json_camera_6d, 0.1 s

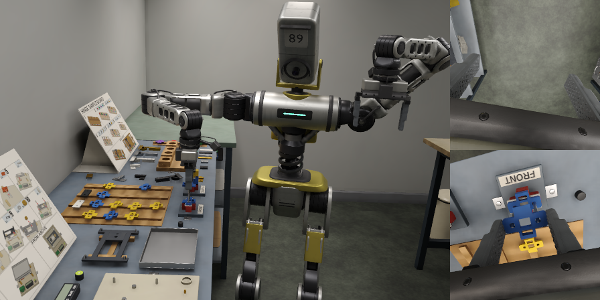R -116 105 1321, -4 96 29, 1 29 -96, 54. L 427 -73 1129, -4 96 29, 98 10 -19, 110. Base. Camera 595, 4 -96 -29
{"right": {"position": [-0.116, 0.105, 1.321], "rotation": [0.999, 0.038, 0.023, 0.011, 0.290, -0.957], "gripper": 0.054}, "left": {"position": [0.427, -0.073, 1.129], "rotation": [0.208, -0.278, 0.938, 0.977, 0.098, -0.188], "gripper": 0.110}, "base": [0.000, 0.000, 0.000]}

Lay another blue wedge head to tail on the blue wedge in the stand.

{"right": {"position": [-0.118, 0.126, 1.328], "rotation": [0.999, 0.039, 0.022, 0.010, 0.290, -0.957], "gripper": 0.044}, "left": {"position": [0.427, -0.073, 1.129], "rotation": [0.208, -0.278, 0.938, 0.977, 0.098, -0.188], "gripper": 0.110}, "base": [0.000, 0.000, 0.000]}
